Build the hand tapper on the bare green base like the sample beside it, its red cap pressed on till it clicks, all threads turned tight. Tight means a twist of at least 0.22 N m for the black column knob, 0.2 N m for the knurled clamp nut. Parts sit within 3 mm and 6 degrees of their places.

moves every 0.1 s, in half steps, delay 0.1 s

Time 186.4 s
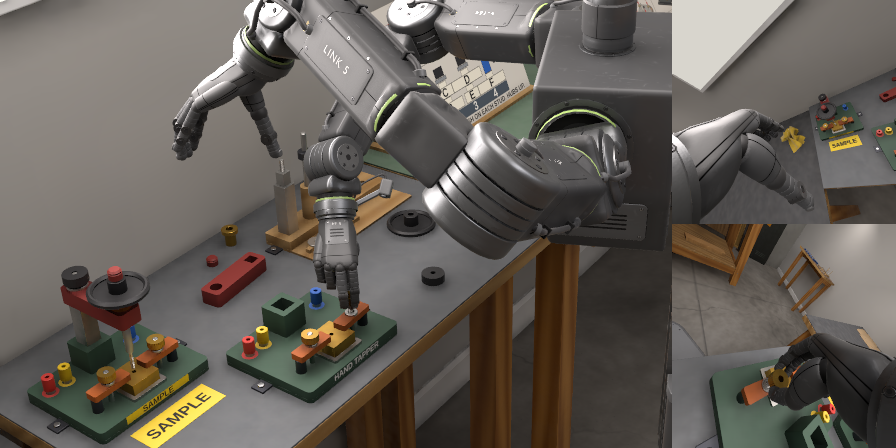C529 R489727600501600497496497400019t513523604i520555606m505555605r491535547l482535543e526653679 L461630532500600500596500472081t513510603i518411604m503410605r489410602l476412586e524614468

R503512500
R503512500
R503512500
R502512501
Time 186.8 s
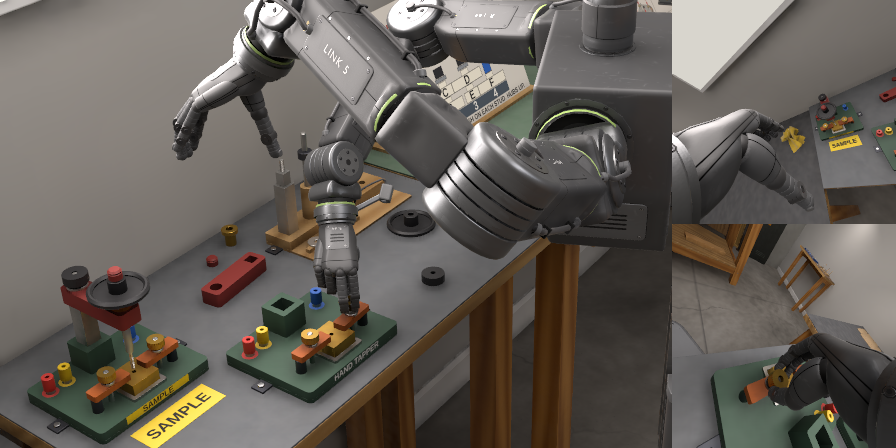C529 R489729600501600497496497400019t513523604i520554605m505555605r491535547l482535543e526655679 L461630532500600500596500472081t513510603i518411604m503410605r489410602l476412586e524614468

R502498501
hold
hold
hold
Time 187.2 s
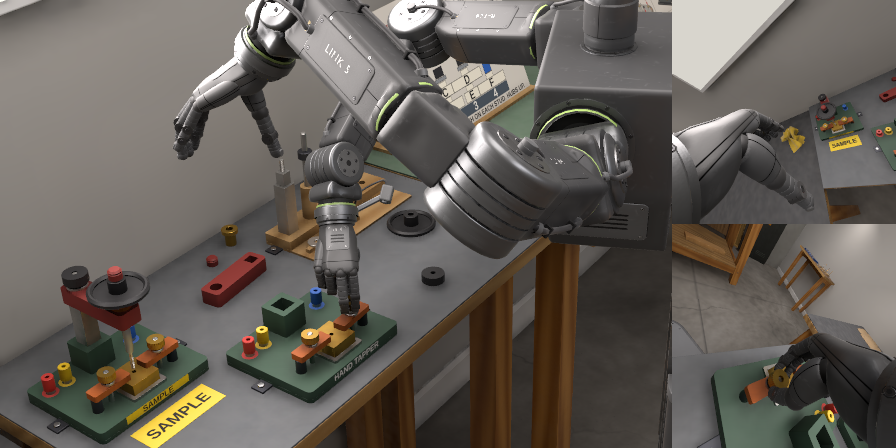C529 R489729600501600497496497400019t513523604i520554605m505554605r491535547l482535543e526655679 L461630532500600500596500472081t513510603i518411604m503410605r489410602l476412586e524614468

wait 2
Rt501512497i498493498m500495498r500501500
Rt500504499i499497499m500498499
Rt500499500i500501500m500501500r500499500
Rt500499500m500501500r500499500
Rt500498500i500502500m500502500
Rt500498500i500502500m500502500
